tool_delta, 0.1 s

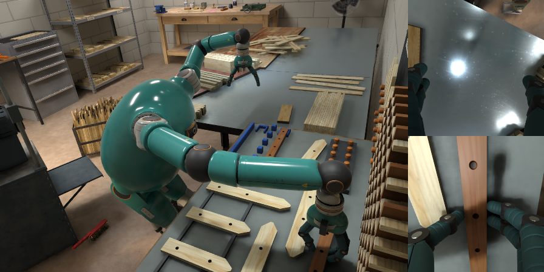R 240 652 503, 1 100 0, 86 -1 -51, 30, tips 0 -24 146, 12 22 147, -12 23 147. L 154 547 1446, 0 100 0, -99 0 14, 126, tips 0 75 145, 12 -74 147, -12 -74 147. Base. Camera 691, -5 50 86, 100 9 0

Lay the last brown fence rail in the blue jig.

R500500500500500500482t500511496i500491497m500492497 L500500500
